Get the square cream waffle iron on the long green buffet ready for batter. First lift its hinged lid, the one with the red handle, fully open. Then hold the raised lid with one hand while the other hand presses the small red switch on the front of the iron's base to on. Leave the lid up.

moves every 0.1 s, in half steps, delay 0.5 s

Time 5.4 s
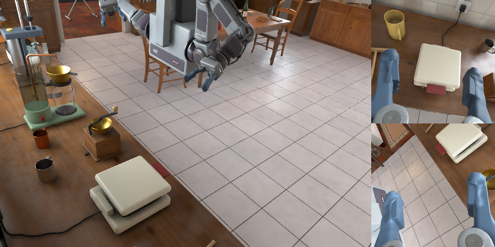C534 R433582548539555426408524469072e407575646 L513599453436551442437507577072e522537518

hold
B500500503
B500500510
B500499520
B500499531
B499499542
B499499552
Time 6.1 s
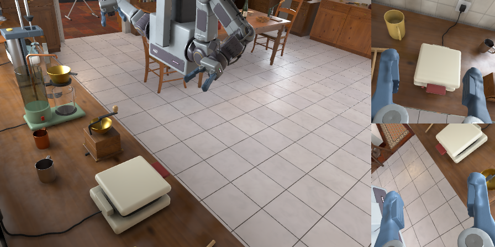C534 R433582548539555426408523469072e407575646 L513599453436551442436507577072e522537518

B499498560
B500498566
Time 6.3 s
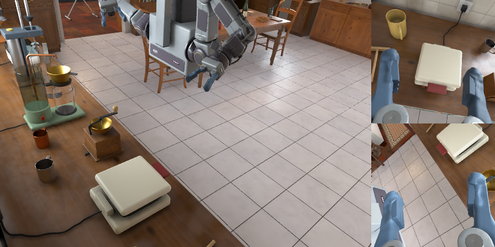C534 R434582547540555427408523468072e406575644 L516599453437550441435507576072e523537519

B500498572
B500498578
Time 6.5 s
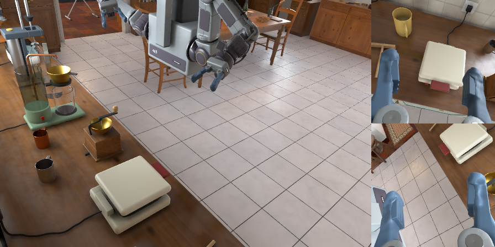C534 R435582544543555429410523463072e404575641 L521599454440550438432507573072e525537520

B499498582
B499498584
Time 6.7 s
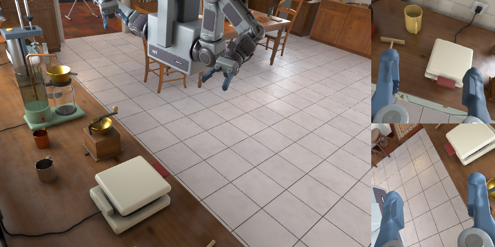C534 R438582539549555433413524456072e399575634 L531599456445550434426507567072e529537522

B499497584
B499497583
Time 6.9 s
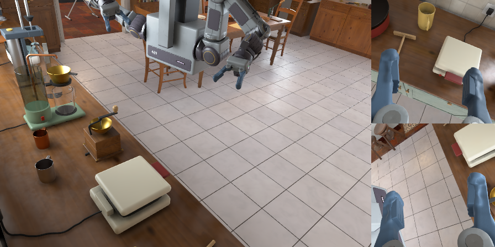C534 R442582533555555438418523448072e395575624 L543599460451550429420507559072e534537525

B499498581
B499498578
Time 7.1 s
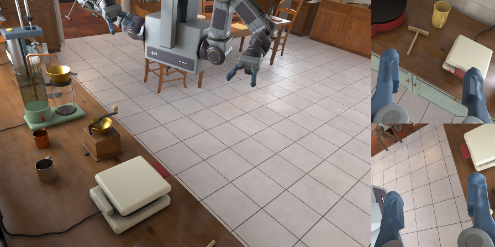C534 R447582527562555445424523439072e390575612 L556599466460550423414507550072e540537529

B499498574
B499498568
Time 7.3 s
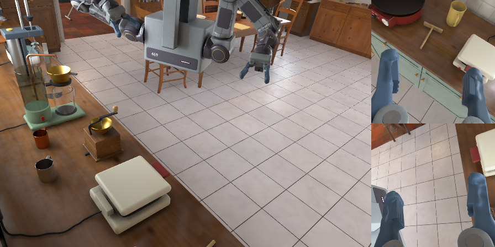C534 R454582521568555453432524430072e387575599 L569599474470550419408507539072e546537535

B499499560
B499499551
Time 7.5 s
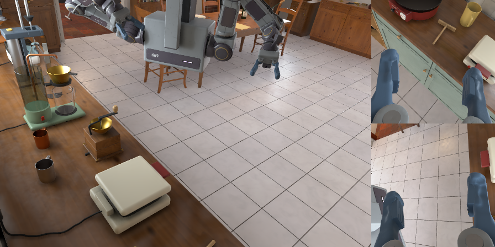C534 R461582517573556461441523423072e385575586 L581599483479550416404507528072e550537541

B500499542
B500500533
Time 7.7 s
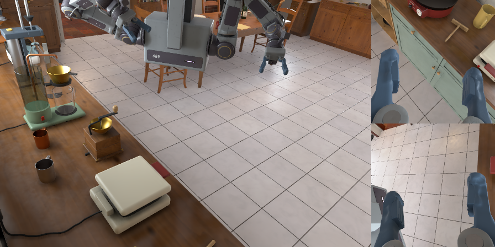C534 R468582513577555469450524417072e385575573 L591599493489550414402507517072e554537547

B500500523
B499500512
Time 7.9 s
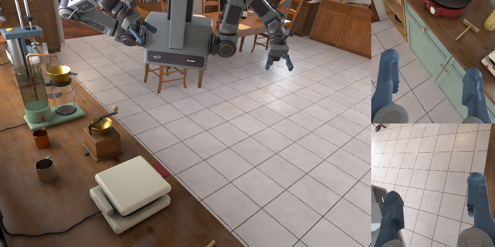C534 R474582510580555477458524412072e386575561 L599599502497550414401507507072e557537553

hold
hold
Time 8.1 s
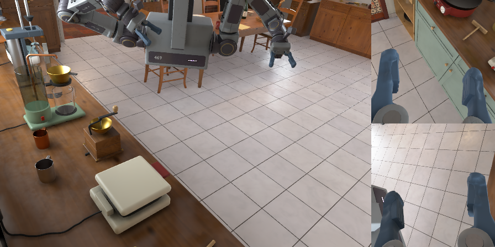C534 R479582509581555483465524409072e387575553 L604599510503550414400507500072e559537558

hold
hold
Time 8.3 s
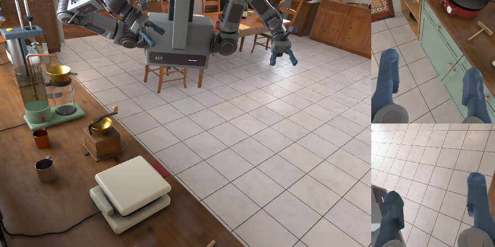C534 R483582508582555486469523408072e389575547 L607599514507550414400507496072e560537561

hold
R500504500 L500504500
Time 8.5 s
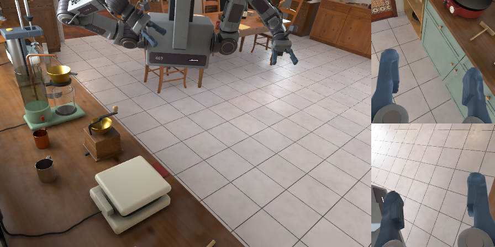C534 R483582508582555487470523408072e390575545 L608599516508550414400507494072e560537562

R500514500e500514500 L500514500e500514500
R500530500e500530500 L500530500e500530500
R500548500e500546500 L500548500e500546500
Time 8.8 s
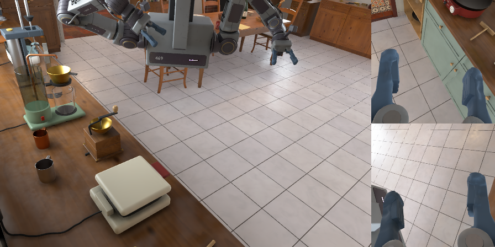C534 R483582508582555487470523408072e390575545 L608599516508550414400507495072e560537562

R500562500e498558501 L500562500e506556499
R500568500e498562501 L500568500e508560499
R500566500e498562501 L500566500e506560499
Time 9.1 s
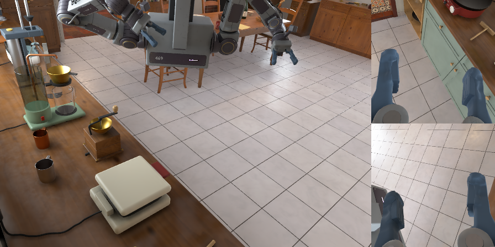C534 R483582508582555487470523408072e390575545 L608599516508550414400507495072e560537562

R500562500e500560500 L500562500e502560499
R500560500e500560500 L500558500e500560500
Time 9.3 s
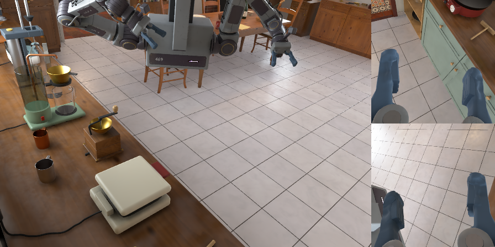C534 R483585508582555487470523408072e389577545 L608601516508550414400507495072e560538562

R500560500e500560500 L500560500e500560500
R500560500e500560500 L500558500e498560501
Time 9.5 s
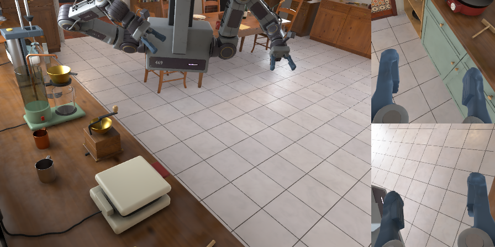C534 R483590508582555487470523408072e389581545 L608606516508550414400507495072e561542562

R500558500e500560500 L500560500e498560501
R500558500e500560500 L500560500e498560501
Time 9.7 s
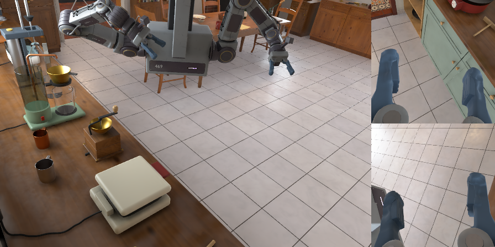C534 R483595508582555487470523408072e389586545 L608611516508550414400507495072e561547562

R500560500e500560500 L500560500e500560500
R500556500e500558500 L500556500e498558501
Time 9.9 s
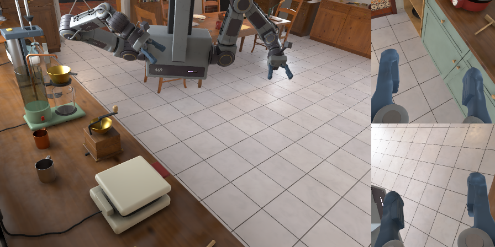C534 R483599508582555487470523408072e389590545 L608616516508550414400507495072e561552562

R500546500e502554499 L500546500e492556501
R500530500e502538499 L500530500e490542502
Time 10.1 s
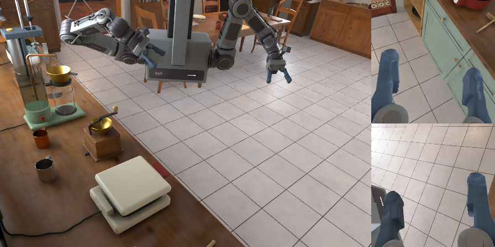C534 R483604508582555487470523408072e389595545 L608621516508550414400507495072e561556562

hold
hold
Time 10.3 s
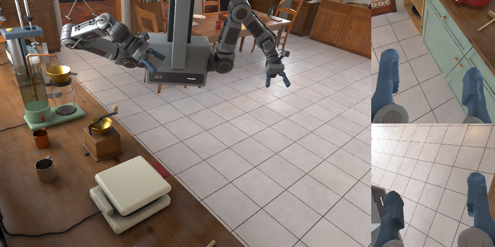C534 R483609508582555487470523408072e389600545 L608625516508550414400507495072e561561562

R500502500 L500502500
hold
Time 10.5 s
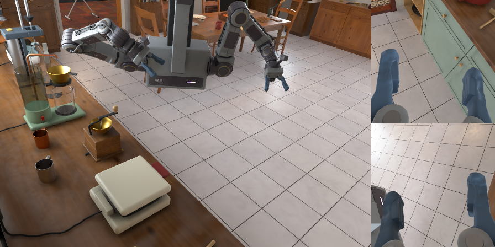C534 R483613508582555487470523408072e389604545 L608630516508550414400507495072e561566562

hold
R501522488493498503500
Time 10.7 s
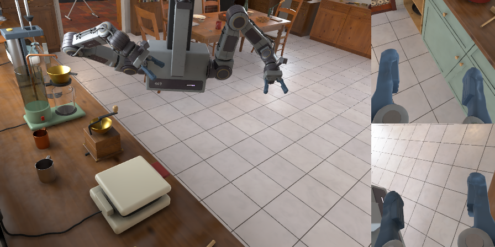C534 R483615508582555487470524408072e390608545 L608632516508551414400507495072e561570562

R503546477485498506500
R505574463477496512500
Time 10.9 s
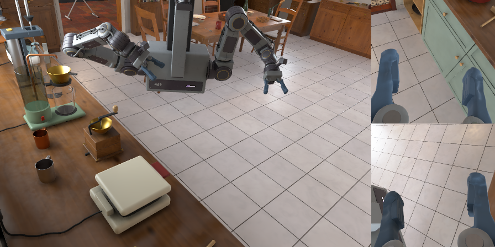C534 R483616508582555487470523408072e390609545 L608632516508551414400507495072e560571562

R506596454471494517500
R505610447463494521500
R503618444460494524500
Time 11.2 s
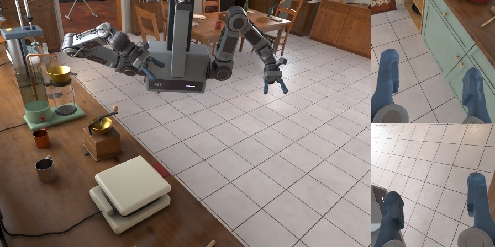C534 R483616508582555487470523408072e390609545 L608632516508550414400507495072e560571562

R502618446459494527500
R501616447460494529500
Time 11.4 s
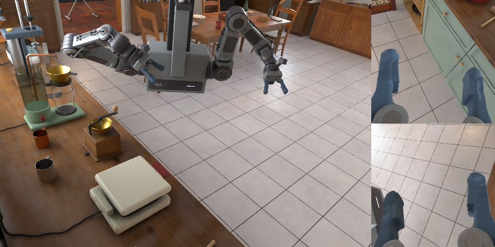C534 R484619506581556486470519406072e390609544 L608632516508550414400507495072e560571562

R500610452458496529500
R499606454458496529500
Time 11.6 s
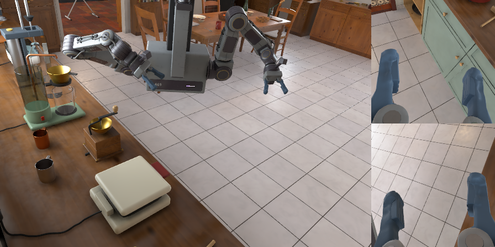C534 R484627502579559482471510405072e390609543 L608632516508551414400507495072e560571562

R497600460458498529500
R496596462459498531500
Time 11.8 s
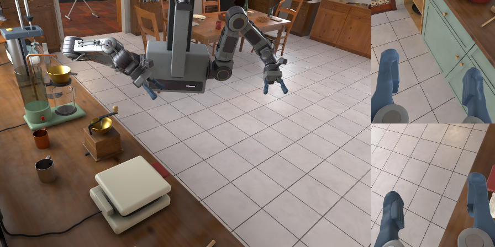C534 R485636498576561477472499404072e391610541 L608632516508551414400507495072e560571562

R495590465459498531500e529512457
R496584467461498530500e530518454
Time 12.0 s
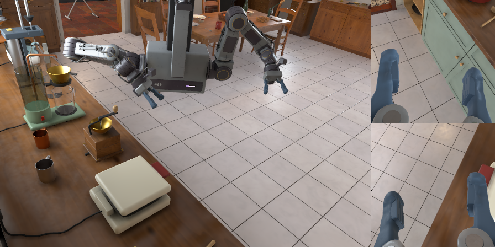C534 R485644494571564472475487404072e392610538 L608632516508551414400507495072e560571562

R496580471460498529500
R497574473460500529500
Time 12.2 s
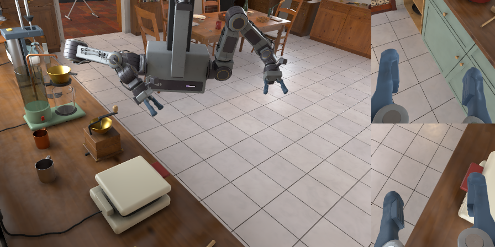C534 R485653490567566466477474406072e394610535 L608633516508551414400507495072e560571562

R496568476458500529500
R495564478458502529500
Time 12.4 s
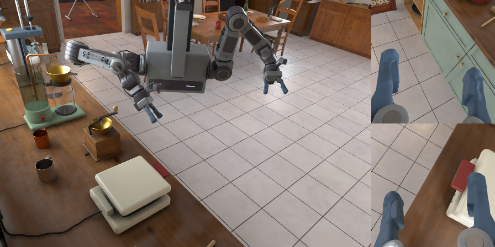C534 R485660487561567459480463409072e396611532 L608633516508551414400507495072e560571562

R494558481458502529500
R495554483458502529500
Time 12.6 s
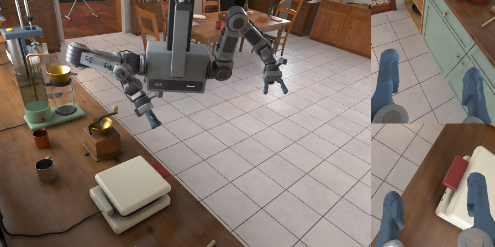C534 R484666485556568452484452414072e398612528 L608632516508551414400507495072e560571562

R495548485458500529500
R497542488458500529500
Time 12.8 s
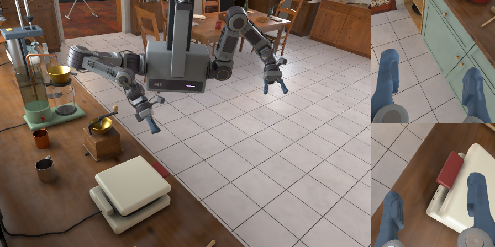C534 R484672482551566446489442419072e401614525 L608633516508550414400507495072e560571562

R496536491461502526500
R497530493465502524500
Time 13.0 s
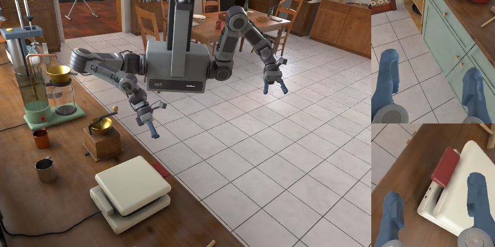C534 R484677481546564438493433426072e404615522 L608633516508550414400507495072e560571562

R498524495471502519500
R497518497476502515500e542490481
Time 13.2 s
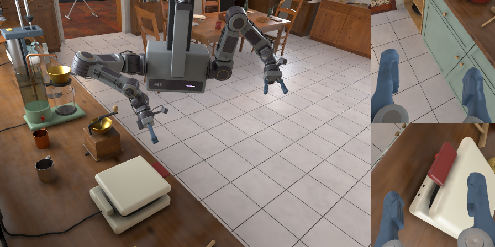C534 R483681479541560431499425434072e407617518 L608633516508551414400507495072e560571562

R497510497e534484487
R495504498492502506500e519490494
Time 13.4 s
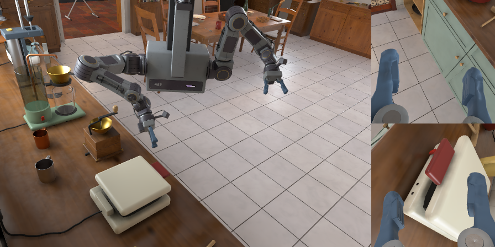C534 R483684478536555425505419442072e410620515 L608633516508551414400507495072e560571562

R497500499
hold
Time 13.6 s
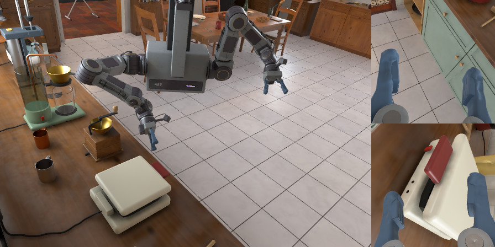C534 R483687478532550420510414450072e412623513 L608633516508551414400507495072e560571562

hold
hold
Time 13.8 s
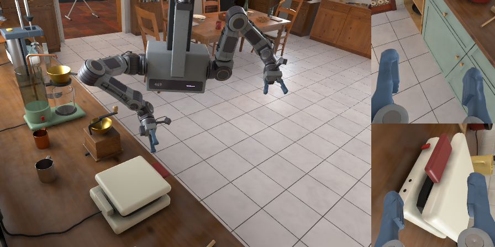C534 R483688478530547417513412455072e415623511 L608633516508551414400507495072e560571562

R509520490494500496500e592454481
R512536473484500494500e677438470
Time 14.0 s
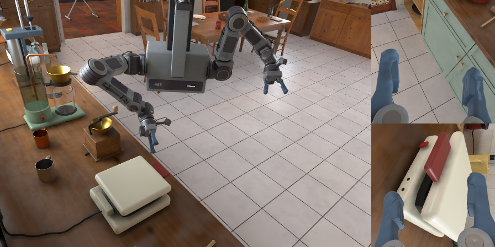C534 R482688477529545416514411457072e417622511 L608633516508551414400507495072e560571562

R514544448473500492500
R514540428465502489460
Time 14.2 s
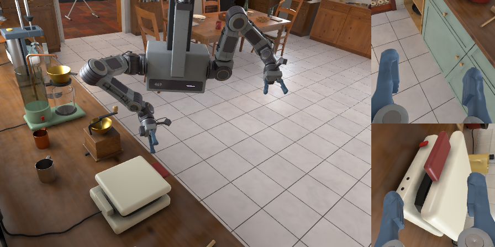C534 R482688477529545416515411457072e418622510 L608633516508550414400507495072e560571562

R521528423461500487460
R527520429463500486460
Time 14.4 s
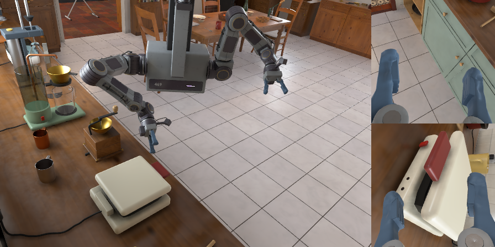C534 R482689477529545416515411457072e418622510 L608633516508550414400507495072e560571562

R526510440468500488464
R521504454476500491500
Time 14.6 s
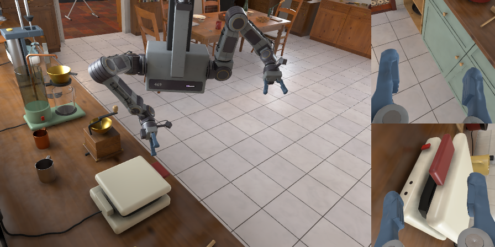C534 R484692476530542414513409460072e427618508 L608633516508550414400507494072e560571562

R511502471
hold
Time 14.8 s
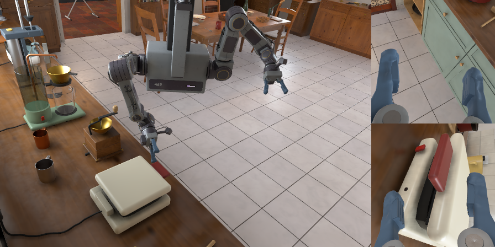C534 R484696470530533410511406469068e446615506 L608633516508550414400507494072e560571562

hold
R499502498500502500471
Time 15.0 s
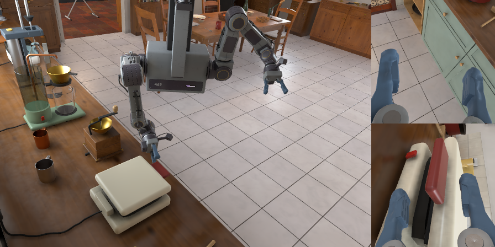C534 R487697464531523408507403479052e456620506 L608633516508550414400507494072e560571562

hold
hold
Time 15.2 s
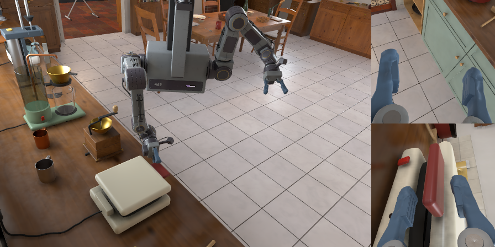C534 R488697461532516407505401485034e460624506 L608633516508551414400507495072e560571562

R500500500
hold
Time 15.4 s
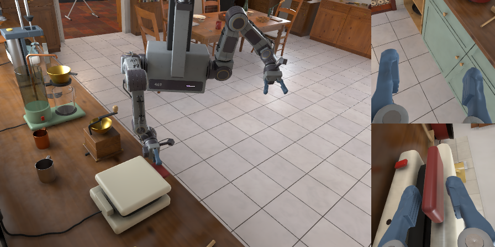C534 R489697459532514406504401487029e461625506 L608633516508551414400507495072e560571562

hold
hold
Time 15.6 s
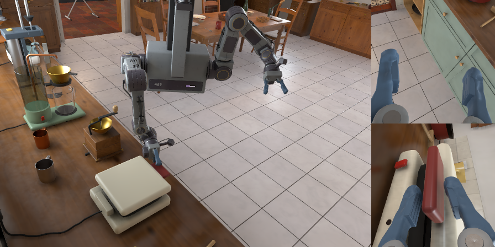C534 R489697459532514406504401487021e460625506 L608633516508550414400507495072e560571562

hold
R500486500502500495500 L490508491504508500500
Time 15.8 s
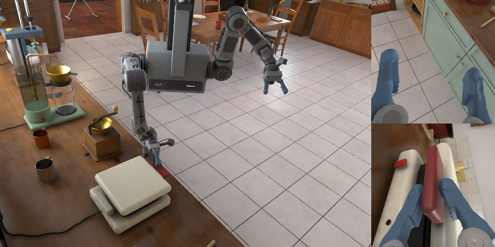C534 R488697459531514406504401487014e460625506 L608633516508550414400507495072e560571562

R497470499505500487500 L480518480509516500500
R494446496510500478500 L464530463515526500500
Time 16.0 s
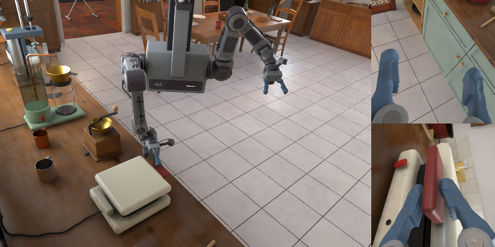C534 R488697459531514406504401486014e460625506 L608633516508550414400507495072e560571562

R490426493513500470500 L450542452519532498500
R486412489515502465500 L436552441522538499500
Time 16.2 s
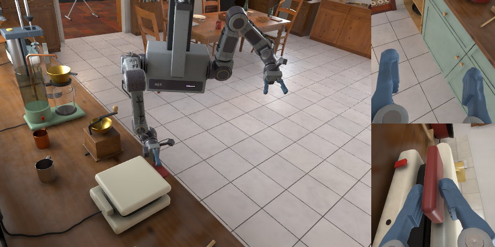C534 R488697459531514406504401486013e460625505 L608633516508550414400507495072e560571562

R479402483518502461500 L424562433523540498500e498516451
R472398477519504459500 L415570426523542498500e494518446
